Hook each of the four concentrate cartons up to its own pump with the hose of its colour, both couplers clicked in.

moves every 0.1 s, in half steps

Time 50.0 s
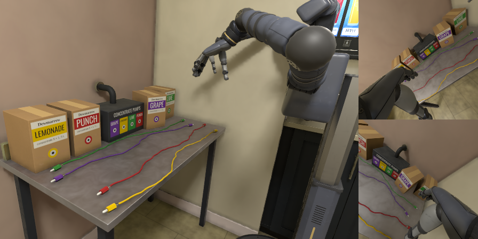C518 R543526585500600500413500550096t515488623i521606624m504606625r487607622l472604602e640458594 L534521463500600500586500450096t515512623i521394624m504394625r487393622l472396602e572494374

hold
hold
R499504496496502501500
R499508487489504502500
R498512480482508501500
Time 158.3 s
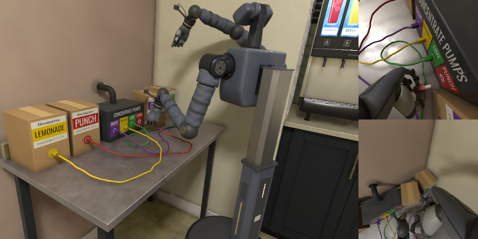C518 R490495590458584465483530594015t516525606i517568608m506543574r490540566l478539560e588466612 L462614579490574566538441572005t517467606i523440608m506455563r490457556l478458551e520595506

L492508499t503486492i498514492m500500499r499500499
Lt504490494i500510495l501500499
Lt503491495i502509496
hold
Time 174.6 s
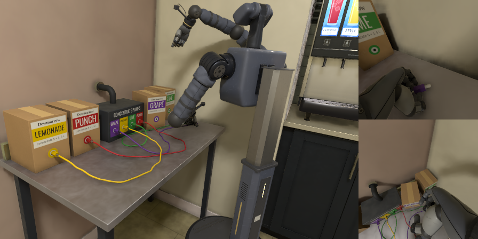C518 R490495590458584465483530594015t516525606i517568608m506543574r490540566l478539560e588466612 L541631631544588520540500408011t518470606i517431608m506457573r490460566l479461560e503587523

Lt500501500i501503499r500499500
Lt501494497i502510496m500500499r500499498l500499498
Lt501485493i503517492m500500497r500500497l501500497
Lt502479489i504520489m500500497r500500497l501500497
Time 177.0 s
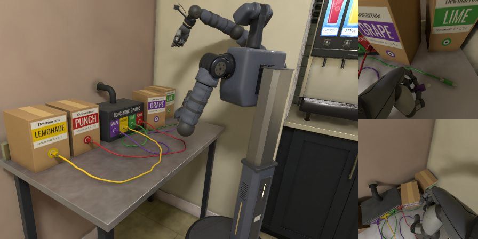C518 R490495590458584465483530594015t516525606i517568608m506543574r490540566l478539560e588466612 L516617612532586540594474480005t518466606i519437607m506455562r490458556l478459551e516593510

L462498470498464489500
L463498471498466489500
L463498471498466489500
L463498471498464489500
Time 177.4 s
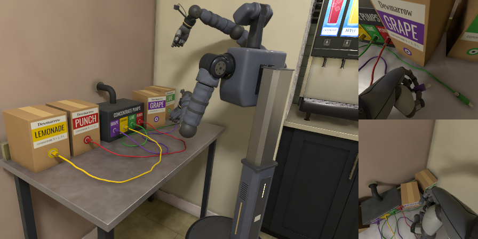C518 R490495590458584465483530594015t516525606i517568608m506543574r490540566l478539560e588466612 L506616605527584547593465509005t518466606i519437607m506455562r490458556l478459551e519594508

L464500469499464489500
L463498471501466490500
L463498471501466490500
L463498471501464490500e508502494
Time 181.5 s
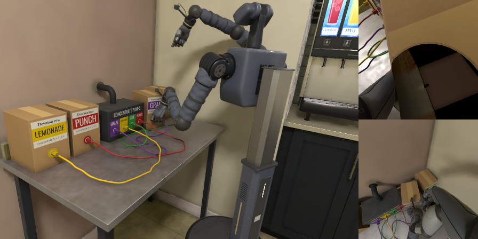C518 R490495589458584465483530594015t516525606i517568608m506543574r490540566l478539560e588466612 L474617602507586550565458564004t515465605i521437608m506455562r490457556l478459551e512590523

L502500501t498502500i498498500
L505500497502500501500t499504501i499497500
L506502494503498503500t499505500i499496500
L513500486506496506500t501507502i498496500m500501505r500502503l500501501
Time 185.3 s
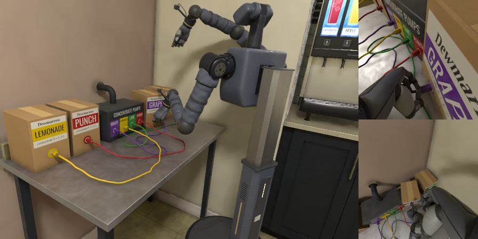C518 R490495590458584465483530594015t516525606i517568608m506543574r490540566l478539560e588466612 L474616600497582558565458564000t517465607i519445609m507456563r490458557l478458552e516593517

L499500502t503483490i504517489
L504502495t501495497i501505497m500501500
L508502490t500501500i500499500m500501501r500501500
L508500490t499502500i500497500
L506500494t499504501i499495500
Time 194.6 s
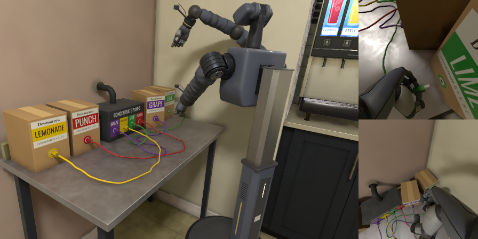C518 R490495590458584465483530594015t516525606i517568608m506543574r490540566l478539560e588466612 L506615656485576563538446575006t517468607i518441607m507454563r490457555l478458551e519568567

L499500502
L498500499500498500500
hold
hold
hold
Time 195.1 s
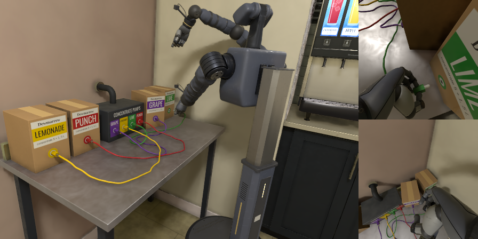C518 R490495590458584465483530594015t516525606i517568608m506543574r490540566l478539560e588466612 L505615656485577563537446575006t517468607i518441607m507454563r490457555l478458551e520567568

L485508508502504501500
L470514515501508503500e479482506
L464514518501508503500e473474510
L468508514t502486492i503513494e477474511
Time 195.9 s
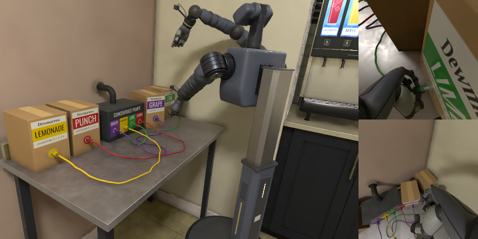C518 R490495590458584465483530594015t516525606i517568608m506543574r490540566l478539560e588466612 L497618662487576564541445573006t515468607i519441607m507454563r490457555l478458551e514560571

L482498509500498500500t504487493i501513493e497478514
L478500509t505485491i503516491e497480514
L478498509t506483490i504518489
Lt507482490i504520487
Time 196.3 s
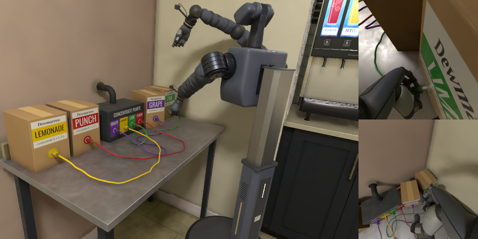C518 R491495589458584465483530594015t516525606i517568608m506543574r490540566l478539560e588466612 L496618662487576564541445573004t512466605i518440608m507454563r490457555l478458551e514557573

Lt508481490i504522485
Lt509480490i504522485
hold
hold
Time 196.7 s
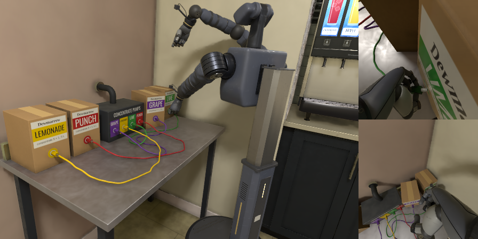C518 R491495589458584465482530594015t516525606i517568608m506543574r490540566l478539560e588466612 L495617663486576564541445573003t510465605i519442607m507454563r490457555l478458551e514557573

L488500504
L485500508499498497500
L479498512
L471496516
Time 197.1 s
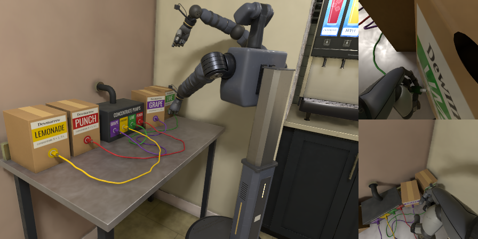C518 R491495589458584465482530594015t516525606i517568608m506543574r490540566l478539560e588466612 L494617664486576564540445574002t508465605i519442607m507454563r490457555l478458551e515555575

L471498518498498499500e512460527
L477498511t513480488e507466522
L485498506e502480511
hold
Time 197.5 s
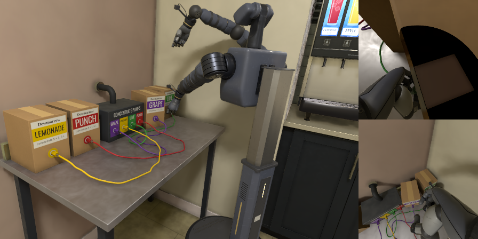C518 R491495590458584465482530594015t516525606i517568608m506543574r490540566l478539560e588466612 L491617666486576563539446574003t511466607i519442606m507454563r490457555l478458551e516550578

hold
Lt505478486i503517490
L492498504
Lt504478485i502513492
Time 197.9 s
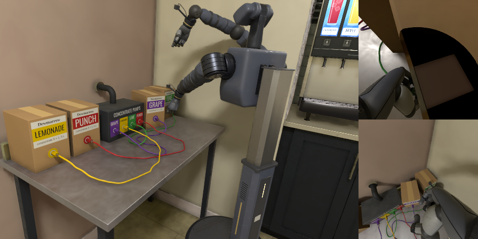C518 R491495590458584465482530594015t516525606i517568608m506543574r490540566l478539560e588466612 L490617666486576563539446574000t516463606i520452603m507454560r490457555l478458551e516550579

Lt504477484i503515491m500501502
Li503516490
Lt505475483i504517488
L493500502i504518486
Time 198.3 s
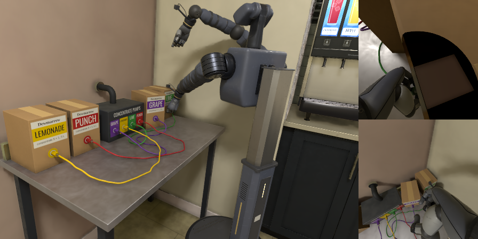C518 R490495590458584465482530594015t516525606i517568608m506543574r490540566l478539560e588466612 L490617666486576563539446574000t516462607i520452606m507454561r490457555l478458551e516549579

Lt505474482i504518484
L493502502
hold
L492502504
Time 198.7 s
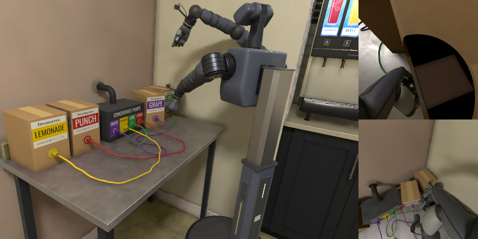C518 R491495589458584465482530594015t516525606i517568608m506543574r490540566l478539560e588466612 L490617666486576563539446574000t516461607i520452607m507453561r490457555l478458551e516549579

hold
hold
L497500501m500501501e489496496
L502498501t504479485i503514487m500500502r500501501l501501501
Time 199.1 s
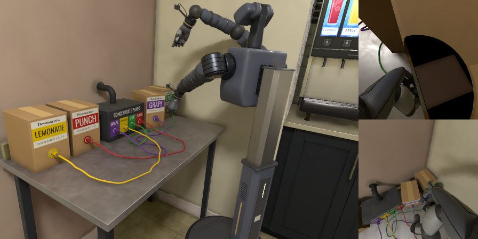C518 R491495589458584465482530594015t516525606i517568608m506543574r490540566l478539560e588466612 L490617666486576563539446574000t516461607i520452607m507453561r490457555l478458551e516548579

L503498499t502493495i500499496m500503505r500501503l501502503
L504498499t501509499i498483500m500505509r500501506l501503506
L505500497t500514501i497480501m500502509r500502506l500501505
L510500497t500515500i497482502m500501509r500501503l500501503
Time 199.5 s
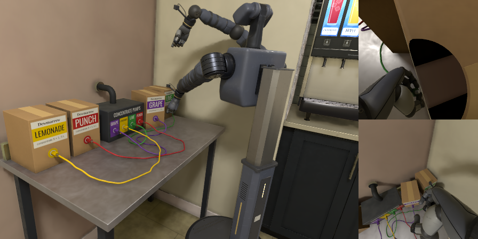C518 R490495590458584465482530594015t516525606i517568608m506543574r490540566l478539560e588466612 L490617666486576563539446574008t517470608i518438607m507457566r490459561l479461556e515549578

L520502490t500510499i499493501m500500507r500500502l500500502e491524484
L526502486t500505497m499500506r500500502e495538477
L517500489i500501500m499499507l500500502e499530483
L508498494t500499498m499499506r500500502e501514492
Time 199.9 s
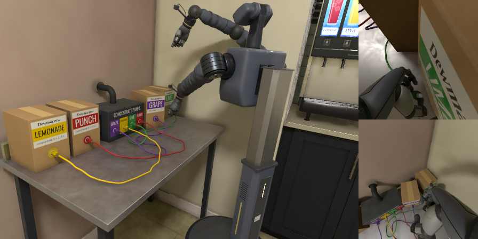C518 R490495590458584465483530594015t516525606i517568608m506543574r490540566l478539560e588466612 L494617664486576563539446574022t517480606i517431608m506456575r490459564l478461558e514555575

Lt501497498r500500502
Lt501496498m500500502l501500501
Lt500496498m500500502r500501501
Lt499496499
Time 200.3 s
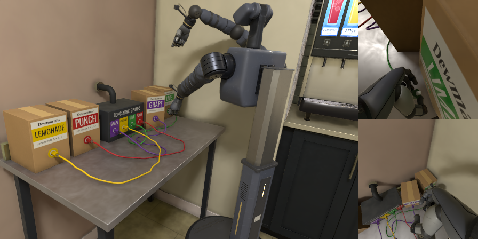C518 R490495590458584465483530594015t516525606i517568608m506543574r490540566l478539560e588467612 L495617663486576563539446574019t518477605i517431608m506456579r490459566l479461559e514555574

hold
Lt499497499m501501499
Lt499497500m501502498
Lt499498500m501502497
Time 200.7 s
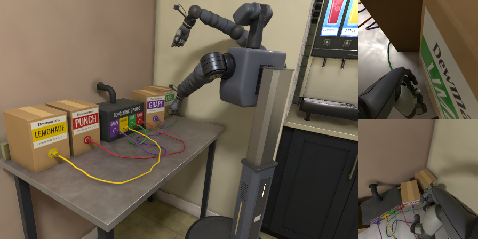C518 R490495590458584465483530594015t516525606i517568608m506543574r490540566l478539560e588467612 L495617663486576563539446574017t518475605i517431608m506456579r490460566l479461560e514555575

Lt499498500m500500498
Lm500500497
Lt498498500m500500496
Lm500500496
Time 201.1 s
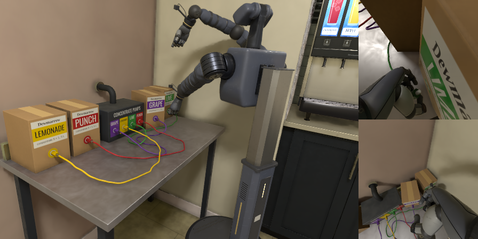C518 R490495590458584465483530594015t516525606i517568608m506543574r490540566l478539560e588467612 L495617663486576563539446574017t517475606i517431608m506456575r490460566l479461560e514555575

Lm500501497
Lt500497499
hold
hold
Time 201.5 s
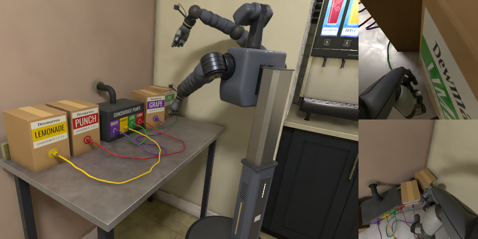C518 R490495590458584465483530594015t516525606i517568608m506543574r490540566l478539560e588467612 L495617663486576563539446574017t516475607i517431608m506456573r490460566l479461560e514555575

hold
hold
Lm499501501
Lt501497498
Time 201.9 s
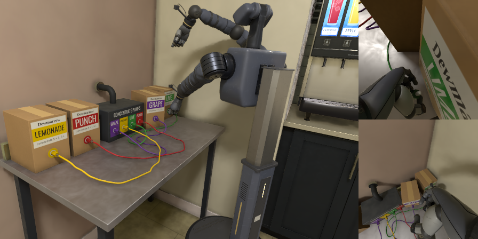C518 R490495590458584465483530594015t516525606i517568608m506543574r490540566l478539560e588467612 L495617663486576563539446574016t516475607i517431608m506456573r490460566l479461560e514555575

Lm500501502
hold
hold
hold
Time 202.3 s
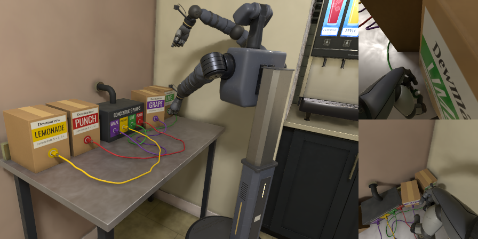C518 R490495590458584465483530594015t516525606i517568608m506543574r490540566l478539560e588467612 L495617663486576563539446574016t517475606i517431608m506457574r490460566l479461560e514555575

hold
Lm500501501
hold
hold
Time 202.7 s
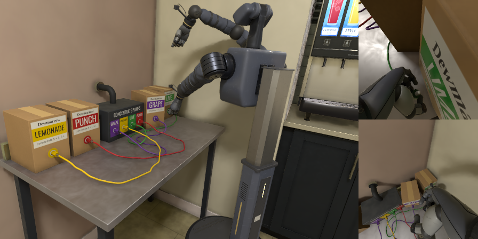C518 R490495590458584465483530594015t516525606i517568608m506543574r490540566l478539560e588467612 L495617663486576563539446574016t518475606i517431608m506457574r490460566l479461560e514555575

hold
Lt499497499m500500501
hold
hold
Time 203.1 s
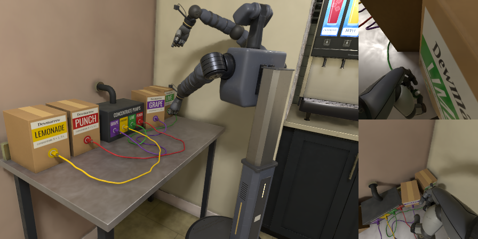C518 R490495590458584465483530594015t516525606i517568608m506543574r490540566l478539560e588467612 L495617663486576563539446574016t517475607i517431608m506457575r490460566l479461560e514555575

hold
hold
hold
Lm500501500
hold
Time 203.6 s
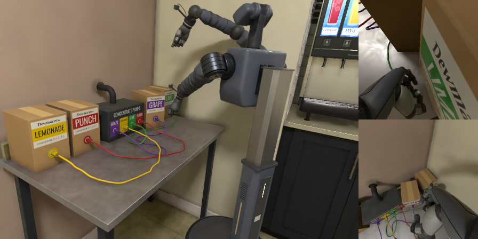C518 R490495590458584465483530594015t516525606i517568608m506543574r490540566l478539560e588467612 L495617663486576563539446574016t517475607i517431608m506457575r490460566l479461560e514555575

hold
hold
hold
Lm500500499
Lt500497498
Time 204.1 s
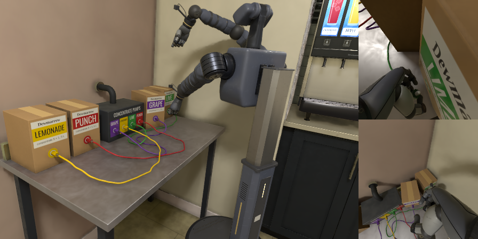C518 R490495590458584465483530594015t516525606i517568608m506543574r490540566l478539560e588467612 L495617663486576563539446574016t517475607i517431608m506457575r490460566l479461560e514555575

hold
hold
L508502496500502500500
L516504491498504499500m500501501
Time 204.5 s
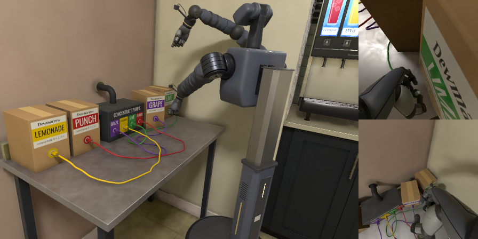C518 R490495590458584465483530594015t516525606i517568608m506543574r490540566l478539560e588467612 L495617663487576563539446574016t517475606i517431608m506456574r490460566l479461560e513556574

L522504486497512503500t499497499
L524504485494520506500
L523506487491526508500e487508487
L521508488490530509500e489508488
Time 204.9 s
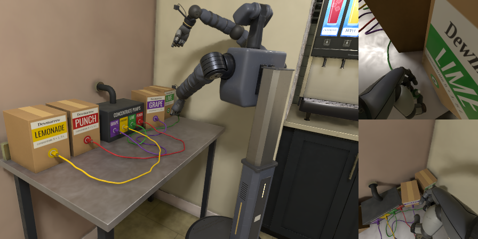C518 R490495590458584465482530594015t516525606i517568608m506543574r490540566l478539560e588466612 L500618660492579561551451570016t517475606i517431608m506456574r490460566l479461560e511559571

L516508491490532511500
L518508491490532511500
L515504492492532512500
L513506492492532512500
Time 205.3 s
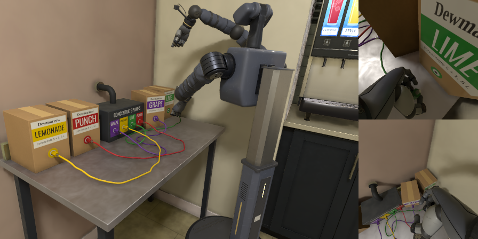C518 R490495590458584465483530594015t516525606i517568608m506543574r490540566l478539560e588466612 L504620658499583556571461559016t517475606i517431608m506456574r490460566l479461560e509561568

L513506492492532512500
L516506491494532513500
L517508489494534513500
L522510486492534512500
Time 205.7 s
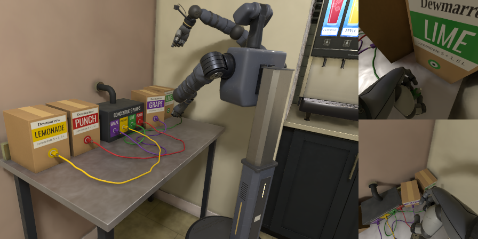C518 R490495590458584465483530594015t516525606i517568608m506543574r490540566l478539560e588466612 L508621656505586551587471541016t517475606i517431608m506456574r490460566l479461560e507563565

L524508485490532509500
L525506483490532509500
L524506485490532511500e484498492
L522504486490532511500t499498499
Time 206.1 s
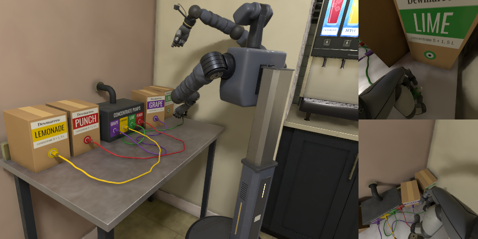C518 R490495590458584465483530594015t516525606i517568608m506543574r490540566l478539560e588466612 L513623652509590542596481520016t517475606i517431608m506456574r490460566l479461560e504564563

L519504487492532510500
L519506487494532511500
L517508489495526509500
L513510492496520507500
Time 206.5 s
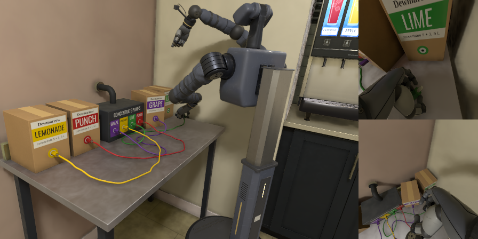C518 R490495590458584465483530594015t516525606i517568608m506543574r490540566l478539560e588467612 L517625649511593535599489498016t517475606i517431608m506457574r490460566l479461560e501564561

L508510494497512503500
L503506497499506502500
hold
hold
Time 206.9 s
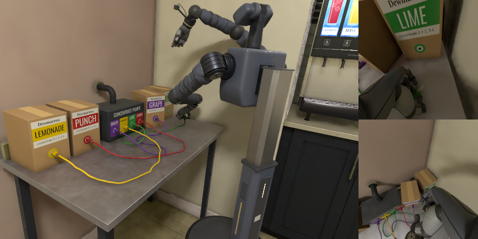C518 R490495590458584465483530594015t516525606i517568608m506543574r490540566l478539560e588467612 L518626648511594533599492492016t517475606i517431608m506457574r490460566l479461560e501564560

L501504503501500503500t499499499i500499500
L503510503504500506500t498504501i499495500
L505514504506500506500t498505501
L504514506507498504500t499505500
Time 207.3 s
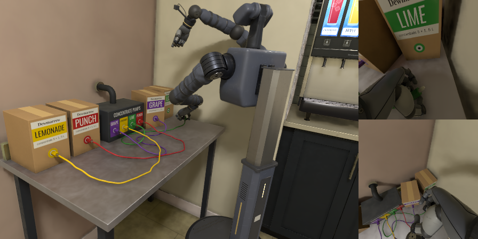C518 R490495590458584465483530594015t516525606i517568608m506543574r490540566l478539560e588467612 L519628649508593535599494491020t516477607i517428608m506457575r490460566l479461560e502565561

L506510506507498504500t500503499
L508508507509500505500t501501498
L506508508509500505500t501500499
L506506506509500503500t501499500
